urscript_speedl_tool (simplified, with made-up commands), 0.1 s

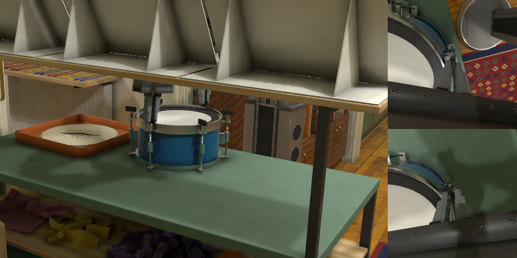R -112 407 1540, -7 99 -11, -77 -12 -63, 11. L 45 408 1793, 1 100 0, 87 -1 50, 7. Base. Camera 1386, 1 27 96, 100 -3 0

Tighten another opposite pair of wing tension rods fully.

right: speedl(in_tool([0.000, 0.000, 0.000, 0.00, 0.00, 0.00]), a=5)
right: rq_move(255)
left: speedl(in_tool([0.000, 0.000, 0.000, 0.04, 0.03, 0.48]), a=5)
left: rq_move(255)
set_base([0.000, 0.000, 0.00])
